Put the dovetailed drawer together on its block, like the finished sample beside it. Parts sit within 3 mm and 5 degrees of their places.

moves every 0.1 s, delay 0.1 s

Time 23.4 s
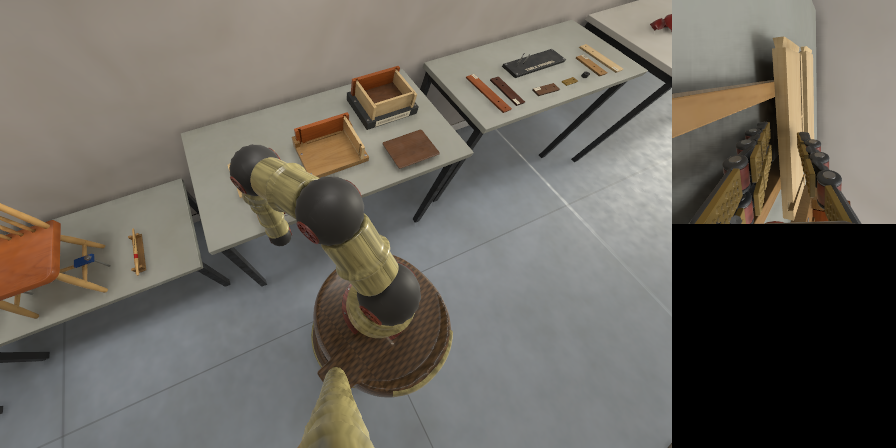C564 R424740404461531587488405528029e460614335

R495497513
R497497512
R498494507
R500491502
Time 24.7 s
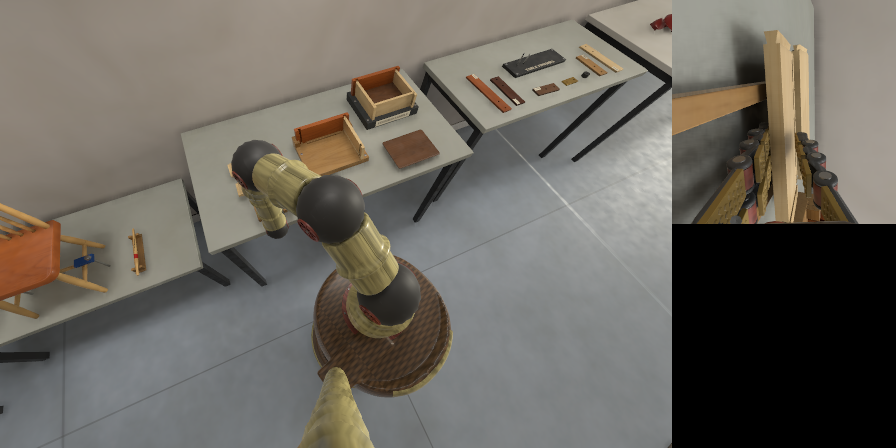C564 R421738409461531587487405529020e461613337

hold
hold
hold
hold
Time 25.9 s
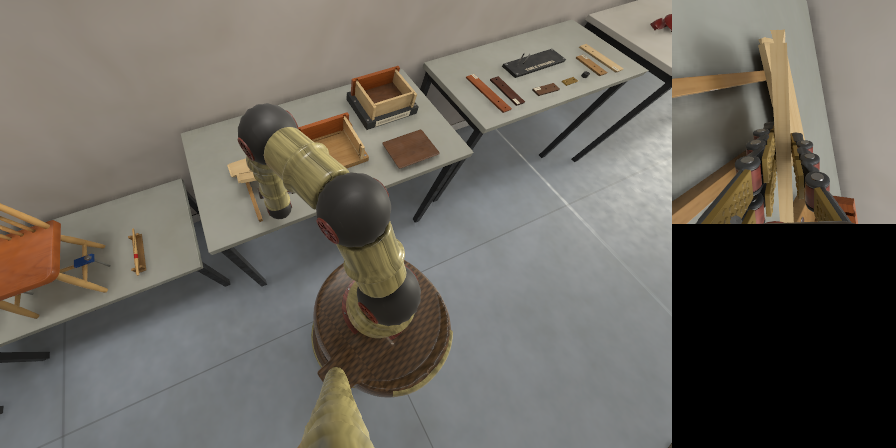C564 R426724413460548578498414552013e473589338

R520481513482506505500
R521483513482507504500
R522483513483508503500
R521483514483509503500
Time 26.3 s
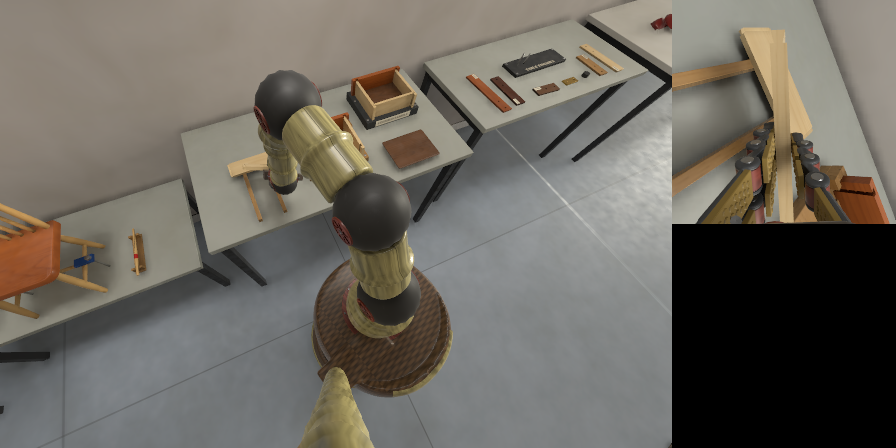C564 R434717418461565566509431572013e484575339

R520484513484511503500
R519485512485512502500
R519485511486513502500
R518485512487514501500
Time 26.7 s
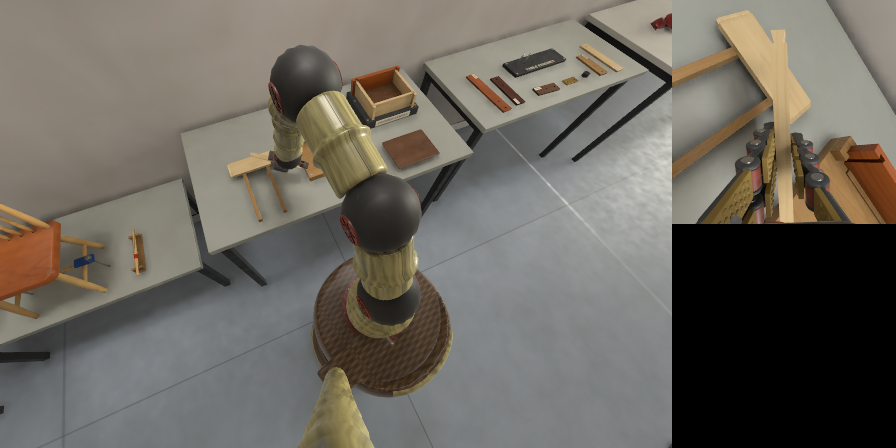C564 R441711424468578554523451584013e491566339

R517485512487514501500
R517486511487515501500
R519486511487515501500
R520486511488515500500
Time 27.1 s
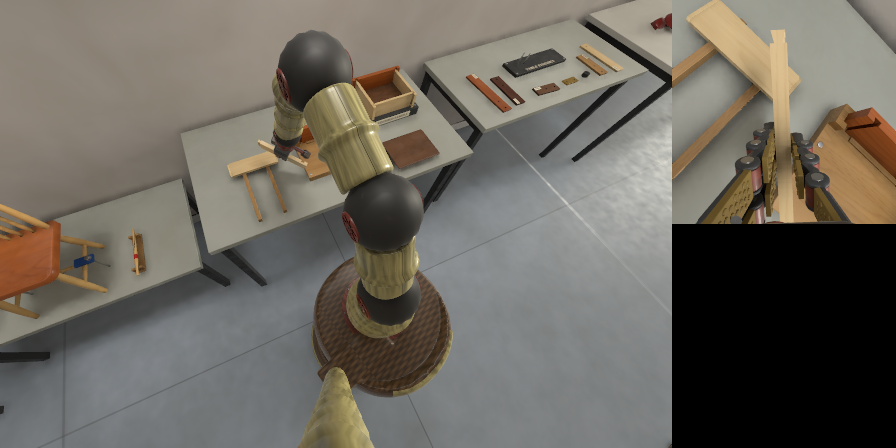C564 R448706429477587544541468585013e495562340

R519485512488515500500
R518485511488516500500
R518486510488516499500
R518485511489516499500
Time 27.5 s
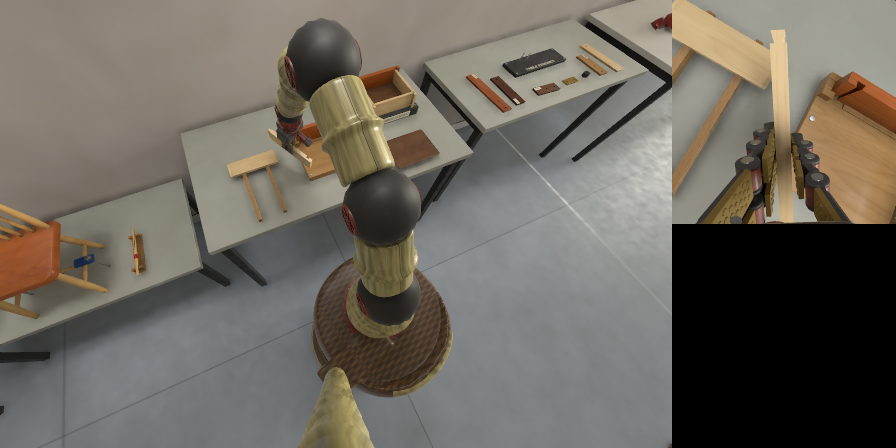C564 R455701433484593533557481580013e498561343

R517486511489516499500
R517486510489516499500
R517488510489515499500
R516490510489515499500
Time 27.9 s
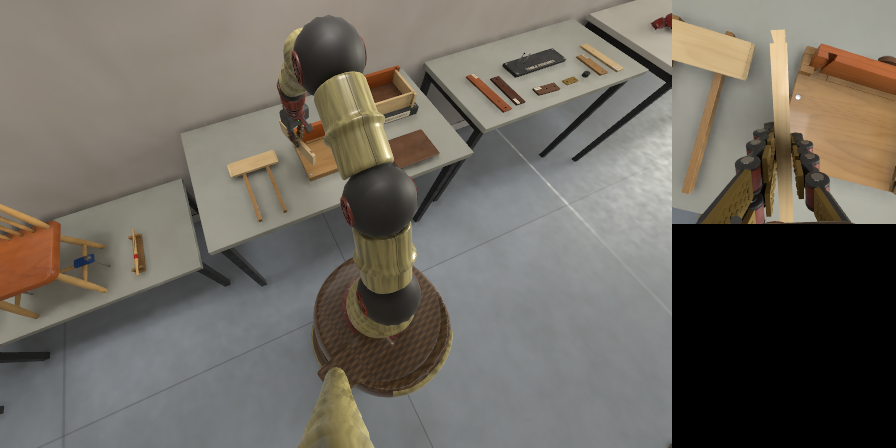C564 R463696438492598518576494565013e500562348

R517495510490515498500
R516499509491515498500
R512501507493512498500
R508501504495508499500
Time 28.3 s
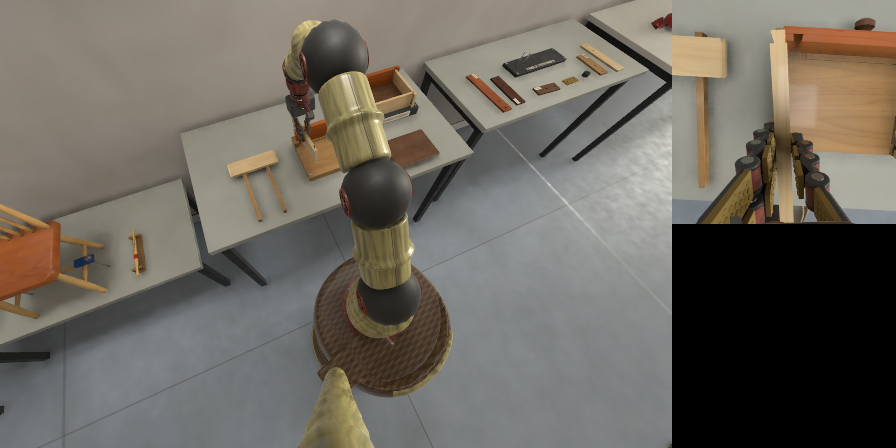C564 R469694442497600504588501548013e501567355

R504499501498504499500
hold
hold
hold
